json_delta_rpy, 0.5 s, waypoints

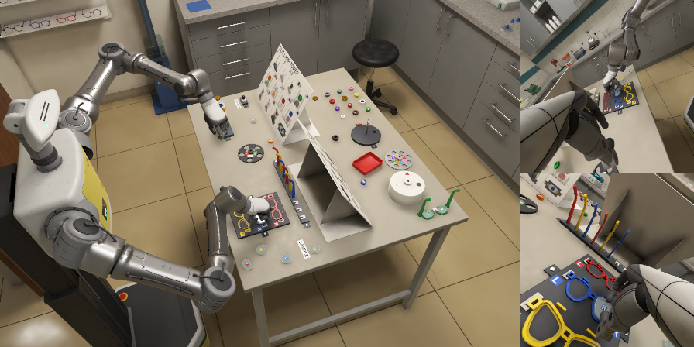R 626 -45 22, 0 0 -100, 100 8 0, 7, tips 17 34 122, 19 67 122, 7 47 80, -11 44 71. L 568 271 214, 0 0 -100, -34 94 0, 9, tips 17 -33 122, 18 -69 123, 7 -47 80, -11 -44 71. Base. Camera 398 -937 1298, 18 65 -74, 94 -33 -7

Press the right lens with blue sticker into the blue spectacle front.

{"right": {"position": {"x": -1.2, "y": -0.8, "z": -16.2}, "rotation": {"roll": -0.1, "pitch": 0.3, "yaw": 0.0}, "grip": 0.00, "thumb": {"thumb_x": 0.0, "thumb_y": 5.1, "thumb_z": -1.0}, "index": {"index_x": 0.0, "index_y": -3.9, "index_z": -0.8}, "middle": {"middle_x": 0.1, "middle_y": 0.1, "middle_z": -6.2}, "ring": {"ring_x": 0.0, "ring_y": 0.0, "ring_z": -4.3}}, "left": {"position": {"x": 0.8, "y": 0.0, "z": -0.5}, "rotation": {"roll": 0.0, "pitch": 0.1, "yaw": 0.0}, "thumb": {"thumb_x": 0.1, "thumb_y": -0.4, "thumb_z": 0.0}, "index": {"index_x": -0.4, "index_y": 0.1, "index_z": 0.0}, "middle": {"middle_x": 0.0, "middle_y": -0.1, "middle_z": 0.2}, "ring": {"ring_x": 0.0, "ring_y": 0.0, "ring_z": 0.1}}}
